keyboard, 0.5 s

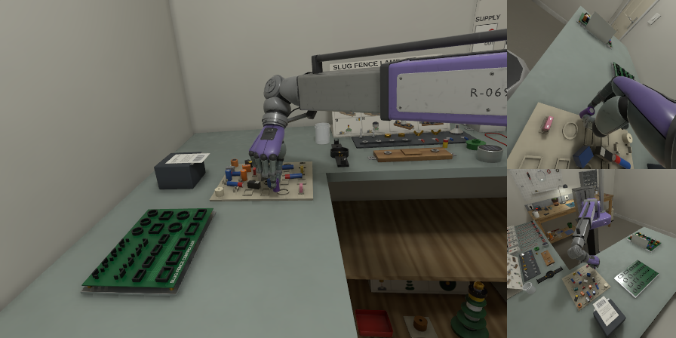R 22 323 700, 0 100 0, -43 0 -90, 0, tips 15 36 121, 16 63 122, 6 33 78, -8 29 70, -16 30 60. Base. Camera 376, -4 38 93, 99 10 0

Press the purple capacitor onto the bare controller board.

> a127 r6 s51 e12 middle 0 -1 -5 ring 0 0 -3 little 0 1 -2
